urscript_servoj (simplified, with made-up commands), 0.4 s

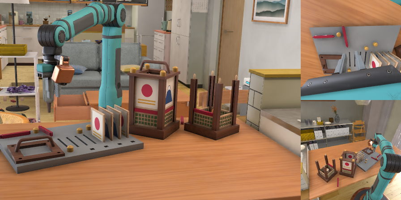R joints 46 -8 111 1 77 -64, 416 -365 184, 1 1 -100, -30 95 0, 25. Camera 1846 -696 519, -86 45 -24, 46 89 3
servoj([0.8037, -0.1391, 1.9309, 0.0100, 1.3468, -1.1116])
rq_move(197)

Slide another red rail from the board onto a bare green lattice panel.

servoj([0.8385, -0.0685, 2.0561, 0.0025, 1.1493, -1.0872])
